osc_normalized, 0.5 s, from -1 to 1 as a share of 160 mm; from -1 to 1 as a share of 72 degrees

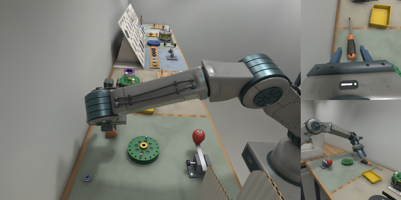R 725 -69 922, 7 -67 -74, -99 -10 0, 58. Camera 615 439 1348, -4 -83 -55, -100 1 6

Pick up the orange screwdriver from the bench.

[0.000, -0.028, -0.075, -0.004, 0.000, 0.000, -0.05]
